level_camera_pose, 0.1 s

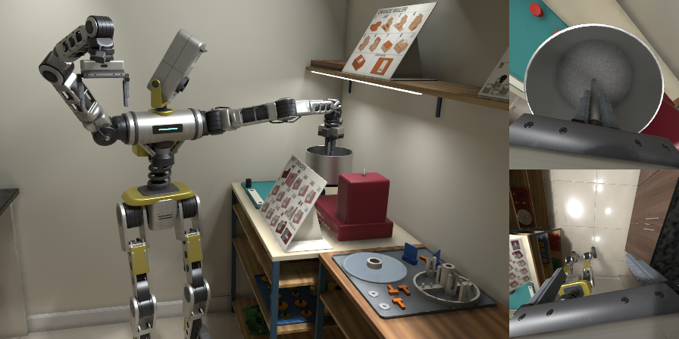R -427 183 1313, 0 100 0, -88 0 -48, 110. L 346 481 1993, 0 100 0, 66 0 -75, 15. Base. Camera 749, 1 27 96, 100 -2 0
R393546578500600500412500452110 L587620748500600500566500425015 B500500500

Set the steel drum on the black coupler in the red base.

L590619739500600500559500419000
